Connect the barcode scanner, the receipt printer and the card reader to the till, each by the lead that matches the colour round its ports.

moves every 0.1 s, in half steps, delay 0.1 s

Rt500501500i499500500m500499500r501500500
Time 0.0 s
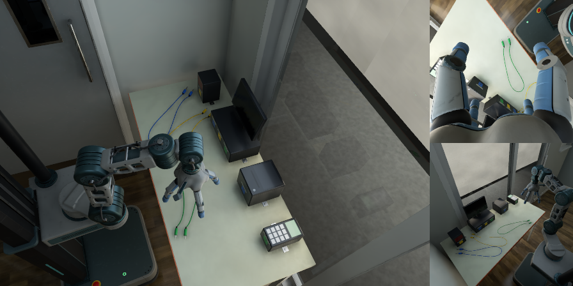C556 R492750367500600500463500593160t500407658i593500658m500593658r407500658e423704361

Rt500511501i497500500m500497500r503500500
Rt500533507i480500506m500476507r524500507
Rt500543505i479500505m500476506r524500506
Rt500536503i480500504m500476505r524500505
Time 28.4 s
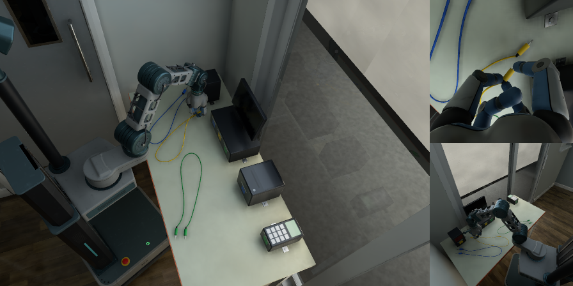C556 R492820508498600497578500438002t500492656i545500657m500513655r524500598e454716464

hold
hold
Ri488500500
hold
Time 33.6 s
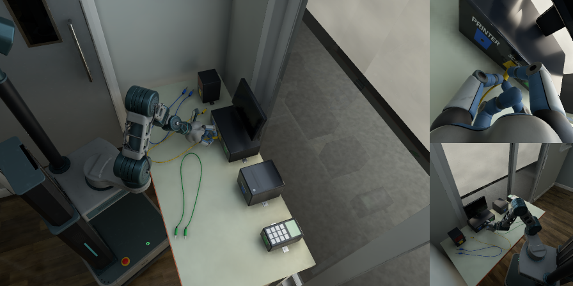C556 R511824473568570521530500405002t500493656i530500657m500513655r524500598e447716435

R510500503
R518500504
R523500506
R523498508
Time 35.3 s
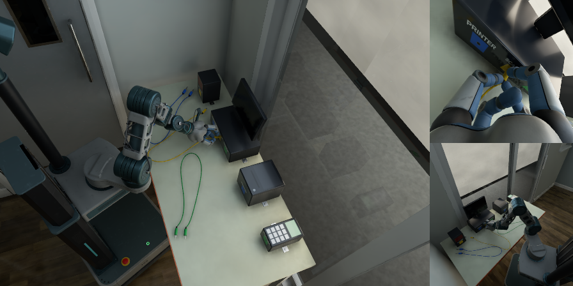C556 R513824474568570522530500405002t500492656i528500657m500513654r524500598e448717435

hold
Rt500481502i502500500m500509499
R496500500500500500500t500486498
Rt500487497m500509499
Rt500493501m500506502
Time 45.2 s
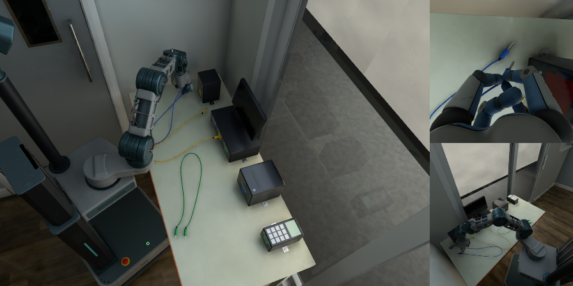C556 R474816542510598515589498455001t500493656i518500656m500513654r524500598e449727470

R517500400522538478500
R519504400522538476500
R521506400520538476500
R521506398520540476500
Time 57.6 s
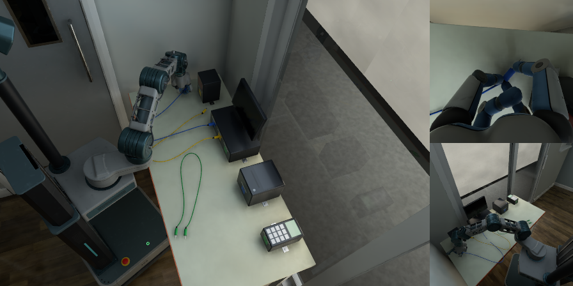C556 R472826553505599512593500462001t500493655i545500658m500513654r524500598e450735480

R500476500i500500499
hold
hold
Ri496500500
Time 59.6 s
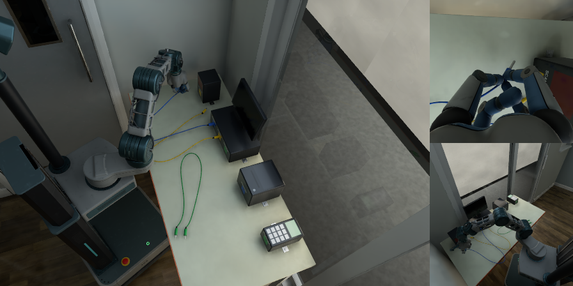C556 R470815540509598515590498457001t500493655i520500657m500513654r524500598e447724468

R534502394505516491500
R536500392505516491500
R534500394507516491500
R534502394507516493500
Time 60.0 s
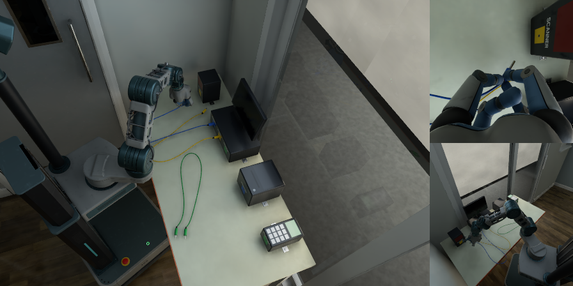C556 R477815517517597519584495446001t500493655i520500657m500513654r524500598e447716448

R536502394507516493500
R536502394507516491500
R536502394507518491500
R536502394505518491500
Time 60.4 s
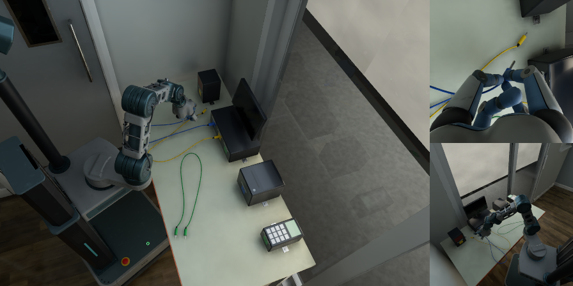C556 R485815494526594522577494436001t500493655i520500657m500513654r524500598e446711430

R536502394505516491500
R534500394507516491500
R534500394507516493500
R534502394507516493500
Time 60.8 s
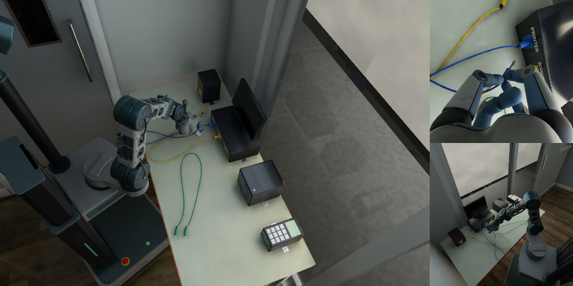C556 R493815472534591524568493427001t500493655i520500657m500513654r524500598e443707414

R536502394507518491500
R536502394507518491500e480500436
R536502394507516491500e478504436
R534502394507516491500e478504442
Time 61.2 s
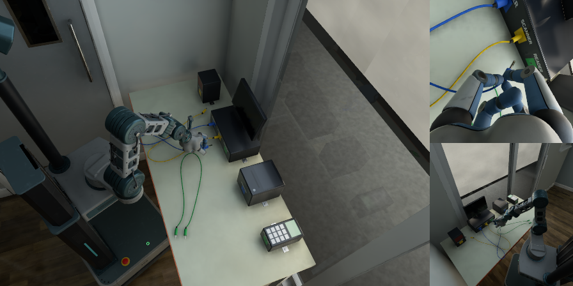C556 R501816449543587524558494419001t500493655i520500657m500513654r524500598e439706400

R535502396507516491500
R535502396507516491500e483506449
R536500394507516491500
R534500392507518491500
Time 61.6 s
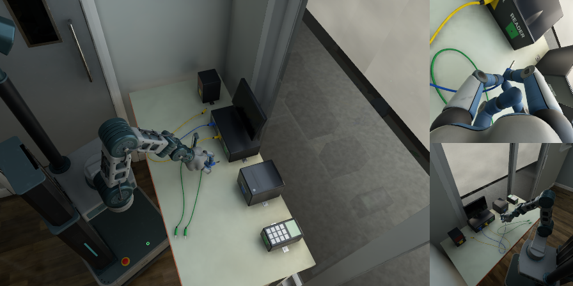C556 R508816427551583523548495412001t500493655i520500657m500513654r524500598e435707389

R536502394509518491500
R537504396509516491500
R539506400507516491500
R544512416505514493500
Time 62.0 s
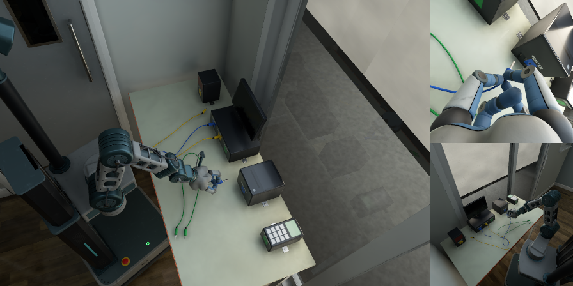C556 R516817404559578521536498407001t500493655i520500657m500513654r524500598e434708380

R550526451504510496500e545528482
R551536487
R545530510502502498500
R538516515500500498500
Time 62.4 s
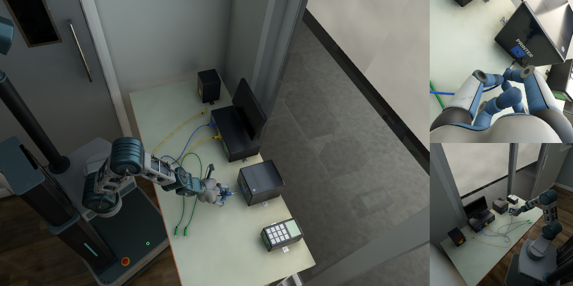C556 R526822396562576520530500405001t500493655i519500657m500513654r524500598e443713376

R521504510
hold
hold
hold
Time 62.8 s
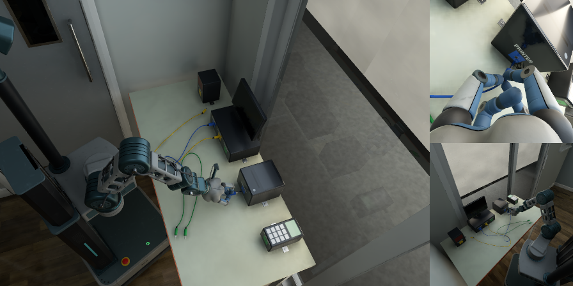C556 R530823397562576520530500405001t500493655i519500657m500513654r524500598e448715377

R500500500
hold
R502502504503498494500
R507502505505498489500
R507502505
R506500503
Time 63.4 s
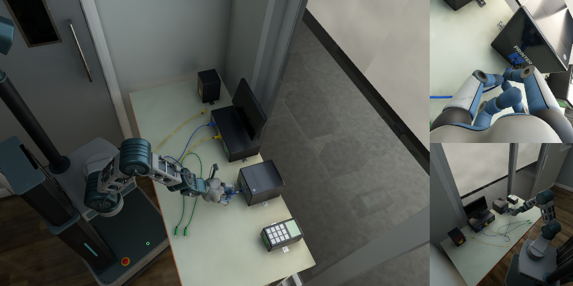C556 R531824398565573521531500405001t500493655i519500657m500513654r524500598e449716377

R508500503
R508500503
R508500503
R508500503
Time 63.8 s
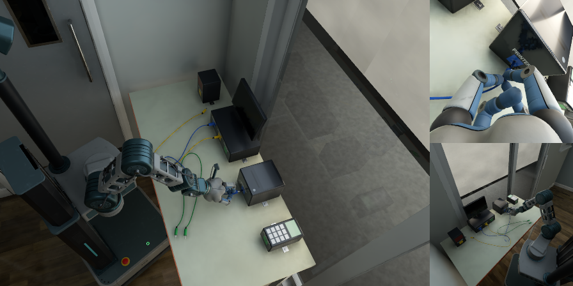C556 R532824399566572522531500405001t500493655i519500657m500513654r524500598e450717377

R506500501
hold
hold
hold
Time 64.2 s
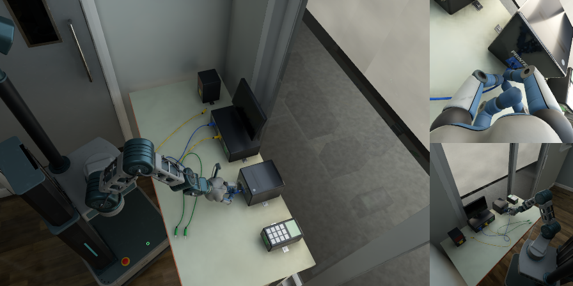C556 R534824399566572522531500405001t500493655i519500657m500513654r524500598e451717378

R508500503
R517500506
R523500508
R523498510
R523498512
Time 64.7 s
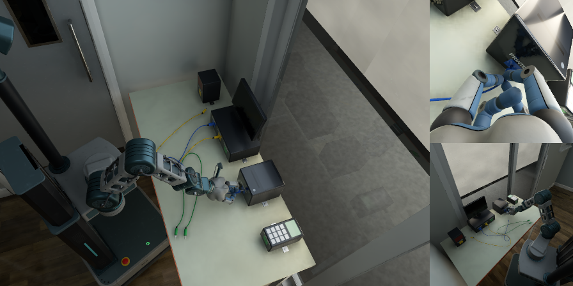C556 R536824400566572522531500405001t500494655i519500656m500513654r524500598e453718378

R525498514i513500501
R530500515500498498500i511500500
R528498516i512500500
R521498514i506500501
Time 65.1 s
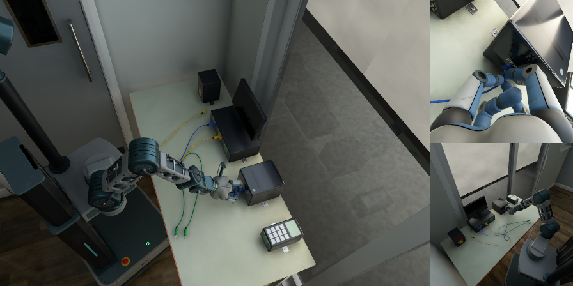C556 R539824401565573521531500405000t500494654i526500657m500513654r524500598e455719380

Ri501500501
Ri498500501
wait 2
R513498511
R507498505
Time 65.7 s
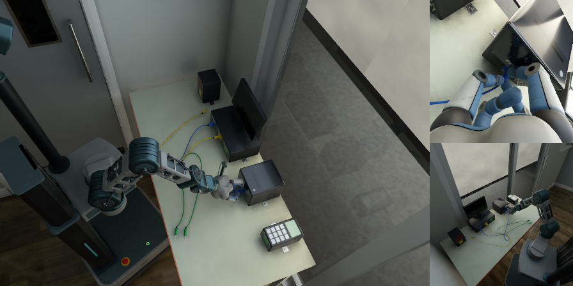C556 R540824401565573521531500405000t500495654i529500657m500513654r524500598e455719380

R500500502
R496500500
R496500498
hold
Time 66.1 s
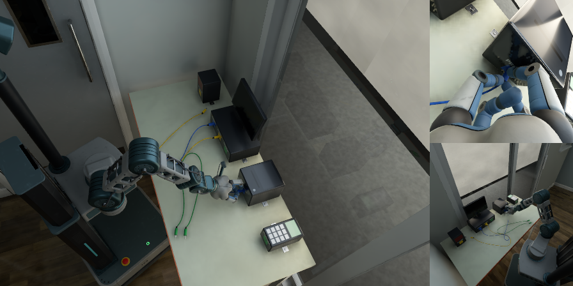C556 R539824401566572522531500405000t500495654i529500657m500513654r524500598e455718379

hold
Rt500490505i502500500m500508499
Rt500479504m500509499
Rt500483501m500509499
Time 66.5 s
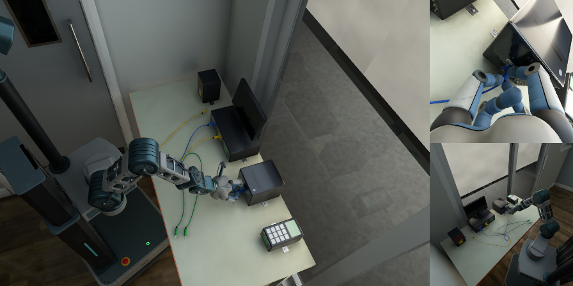C556 R539824401566572522532500405006t500490656i529500658m500516654r524500598e454718379

Rt500483501m500507501
Rt500497501m500501503
Rt500503501m500498503
Rt500507500
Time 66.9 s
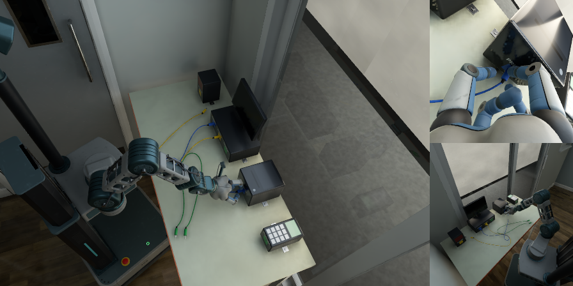C556 R539824401566572522532500405031t500473658i530500658m500523655r524500598e454718379

Rt500505499m500498502
hold
hold
R487486495
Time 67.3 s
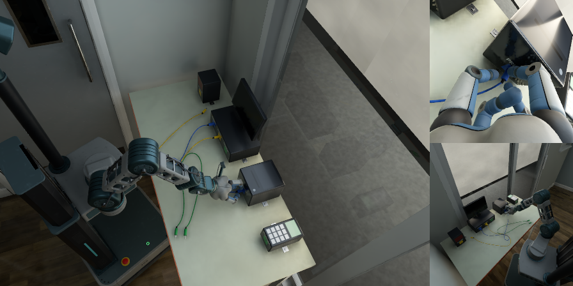C556 R539824401566572522532500405022t500479658i530500658m500521657r524500598e454718379

R473472490
R463458487
R460452486
R465456487
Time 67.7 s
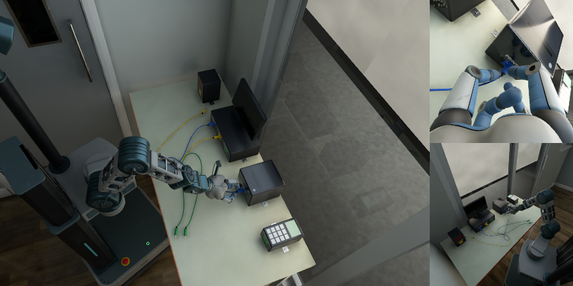C556 R533817399566572522532500405022t500479657i530500658m500521658r524500598e448715378

R473466490
R486482495
hold
hold
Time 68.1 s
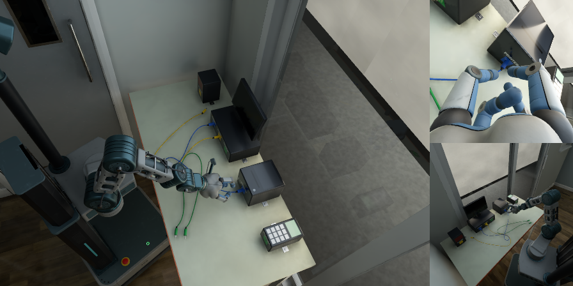C556 R528811397566572522532500405022t500479657i530500658m500521658r524500598e438710376

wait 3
R500500498
R501500494500504502500
R503502488502508504500
R504504480505510506500
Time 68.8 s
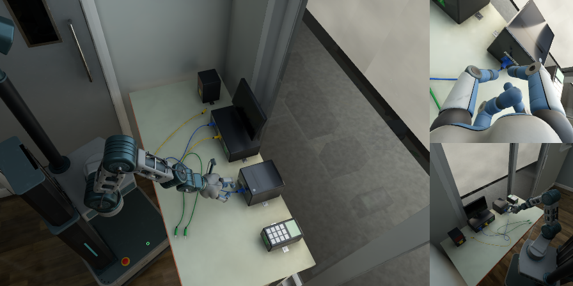C556 R528811397566572521531500405022t500479657i530500658m500520658r524500598e438710376

R503506468505514510500
R504508459505520512500
R504508453507526513500e512496499
R501508450508530517500e514494501
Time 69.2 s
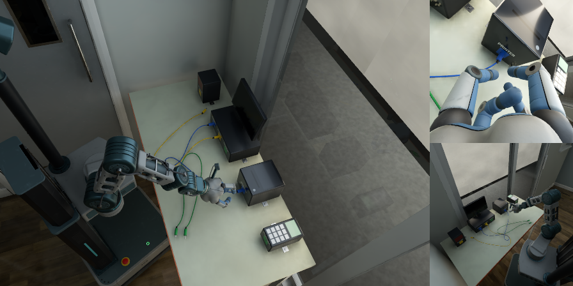C556 R529813390563576517520505402022t500479657i530500658m500520658r524500598e439710374

R499510444510534519500e514494501
R494510440512538519500e514494501
R488510439512540521500e514494503
R484508441512544523500e513494507
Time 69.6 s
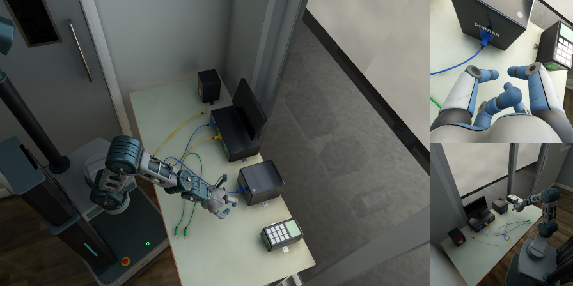C556 R528815378556583509495514401022t500479657i530500658m500520658r524500598e442709374

R477508444512548523500e511494511
R471508446512550523500e511494515
R463506453512552523500e510492519
R458504460514552523500e508494521
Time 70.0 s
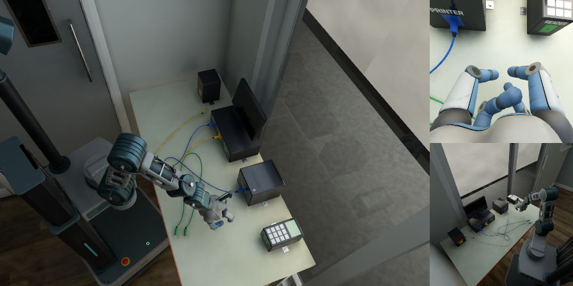C556 R523817366543590500459520411022t500479657i530500658m500520658r524500598e444708376

R453504466514552521500e504494526
R447502473512554521500e503494528
R444500481512554521500e501494530
R443498489512552521500e501496532
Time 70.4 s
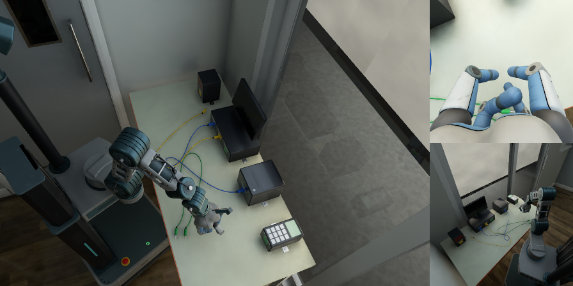C556 R513818358528596497426519436022t500479657i530500658m500520658r524500598e445706381

R443496495512548519500e499496532
R444494501510546517500e499496532
R446494505510544517500e497496530
R451496509509538515500e499498528
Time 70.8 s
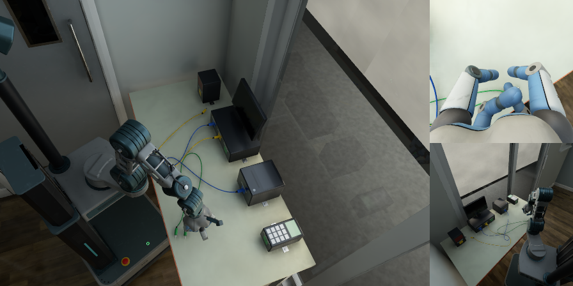C556 R500817357514599498406512468022t500479657i530500658m500520658r524500598e445705388

R457496510507534513500e498500526
R461494512505530512500e496498524
R467494511505524510500e498498520
R475496510505518508500e499500514
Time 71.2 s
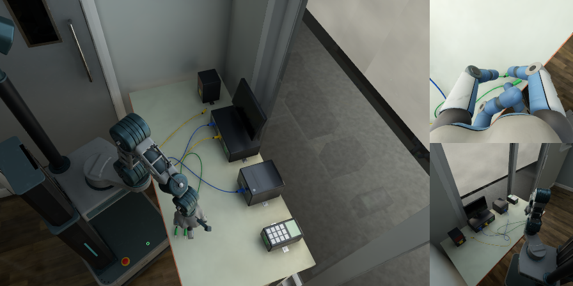C556 R490816360504600501400504495022t500479657i530500658m500520658r524500598e444705393

R483498508503514506500e499500510
R490498503502508504500e501500506
Re500500502
hold
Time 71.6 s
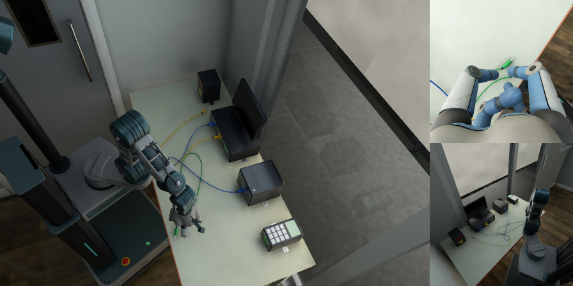C556 R486815361500600504400500506022t500479657i530500658m500520658r524500598e444705396

hold
hold
Ri513500500
hold
Ri513500500
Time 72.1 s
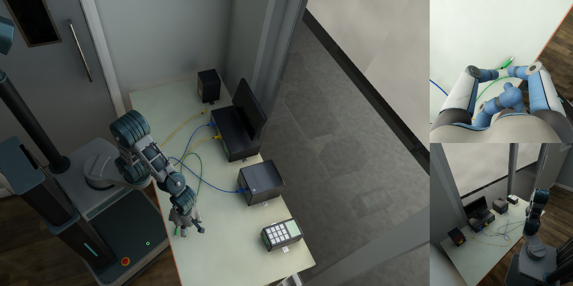C556 R486815361500600504400500505022t500479657i533500658m500520658r524500598e444705396

hold
hold
hold
hold
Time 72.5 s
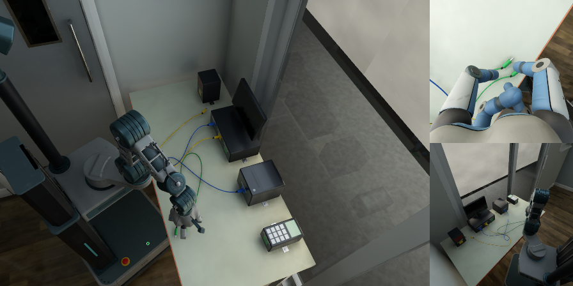C556 R486815361500600504400500505022t500479657i545500658m500520658r524500598e444705396

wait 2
R500520502
R500540502
R500550502498500500500
R498550502
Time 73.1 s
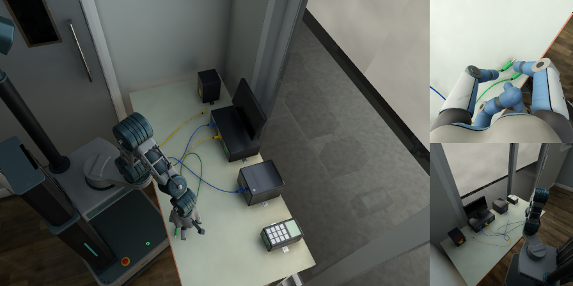C556 R486821361500600504400500505022t500479657i545500658m500520658r524500598e446705394

R498540502
R500528500
R500520498
R498516500
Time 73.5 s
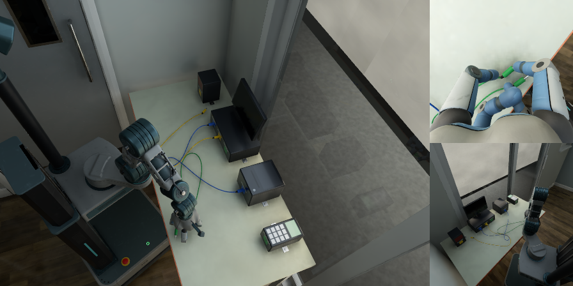C556 R486829362500600503400500505022t500479657i545500658m500520658r524500598e451707390

R498510500
Ri499500500
Ri499500499
Ri498500499
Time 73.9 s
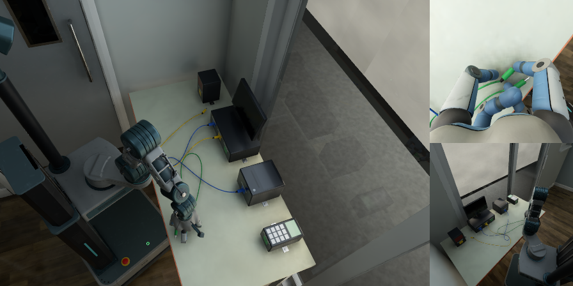C556 R486830361500600503400500505022t500479657i546500658m500520658r524500598e452708389

hold
Ri499500500
Rt500504501i500500501m500497500
Rt500506500m500493497
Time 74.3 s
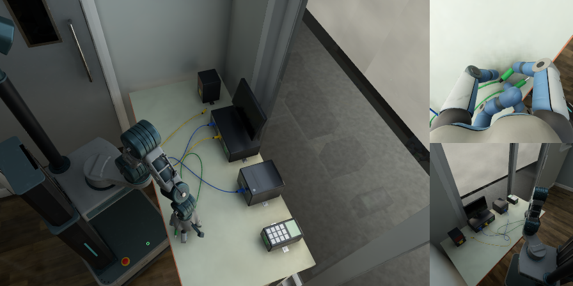C556 R486830362500600503400500505022t500480657i544500657m500520658r524500598e452708389

Rt500506499m500493497
Rt500509497i501500501m500493497
Rt500509497m500493496
Rt500508497i502500500m500493496
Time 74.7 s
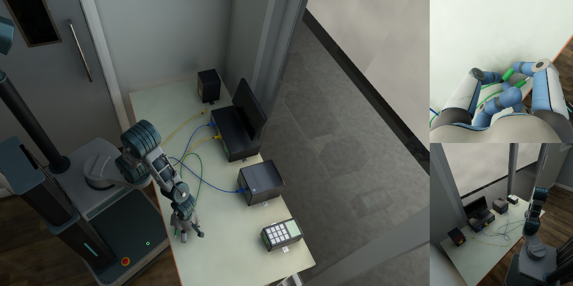C556 R486830362500600503400500505006t500488656i545500658m500513655r524500598e452708389

Rt500508496m500493496
Rt500509496
Ri500500499
hold
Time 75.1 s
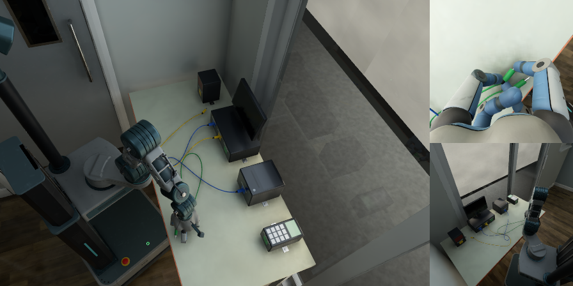C556 R486830362500600503400500505002t500492656i546500658m500513654r524500598e452708389

Rt500507497i499500499m500492496
Rt500506497
hold
R500496500i500500501
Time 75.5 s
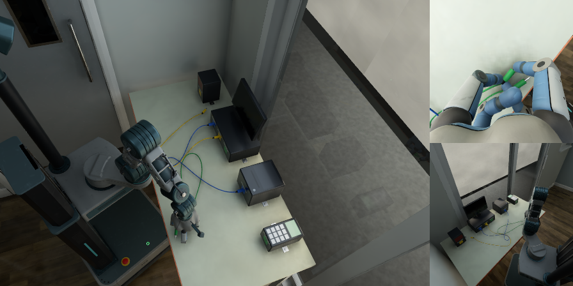C556 R486830362500600503400500505002t500492656i545500657m500514655r524500598e452708389

R500480500
R500462500
R500454500
R500456500
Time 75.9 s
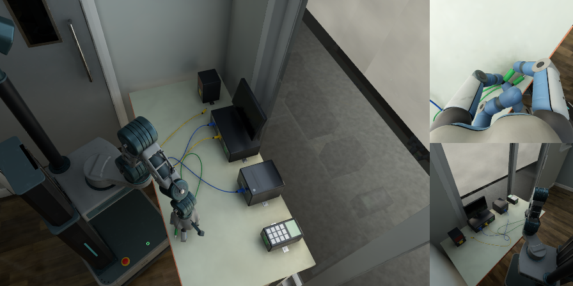C556 R486825362500600503400500505002t500492656i546500658m500514655r524500598e450707391

R500472500
hold
hold
hold
